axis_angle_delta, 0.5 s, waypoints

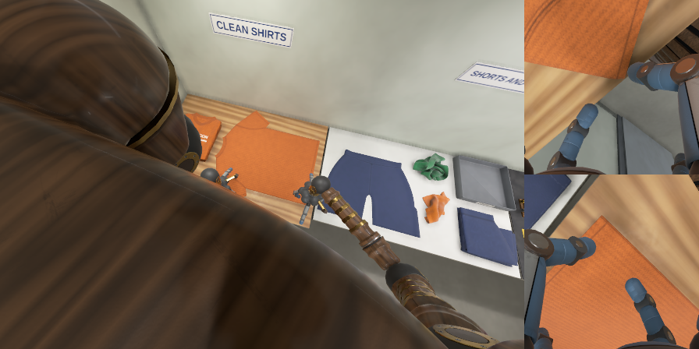R 402 -40 917, 0 0 -100, -36 93 0, 57, tips 0 -38 179, 146 0 157, 0 39 179, -146 0 157. L 132 371 918, 0 0 -100, 37 -93 0, 58, tips 0 39 179, 146 0 157, 0 -39 179, -146 0 157. Base. Head 38 70. Camera 74 33 1937, 27 21 -94, 61 -79 0

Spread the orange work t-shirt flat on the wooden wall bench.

right position: -0.1 0.1 -2.4; gripper: 4.2; thumb: 0.0 0.6 0.0; index: -0.1 0.0 0.0; middle: 0.0 -0.6 0.0; ring: 0.1 0.0 0.0
left position: -0.3 -0.3 -2.5; gripper: 4.4; thumb: 0.0 -0.6 0.0; index: 0.0 0.0 0.1; middle: 0.0 0.6 0.0; ring: 0.0 0.0 0.1
